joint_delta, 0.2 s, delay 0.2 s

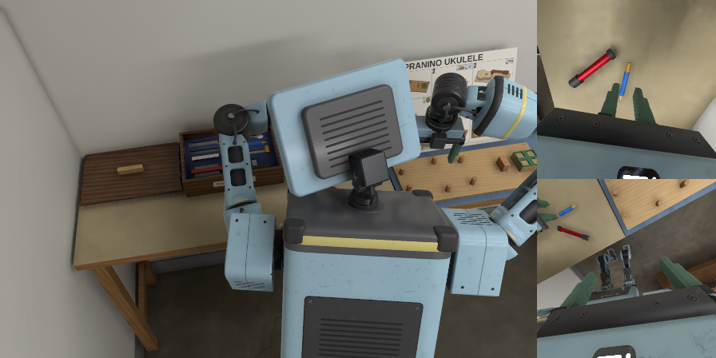R joints -3 136 82 119 -41 97 -104, 322 -174 272, 0 0 -100, 0 -100 0, 110. L joints 136 19 -93 100 -77 89 0, 471 34 74, 0 1 -100, 99 17 0, 25. Torso joints 334. Base. Camera -486 137 1183, 62 7 -79, 8 -100 -3

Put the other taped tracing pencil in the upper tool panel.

R500499500500500500500500 L475479486492472476509500 B500500500
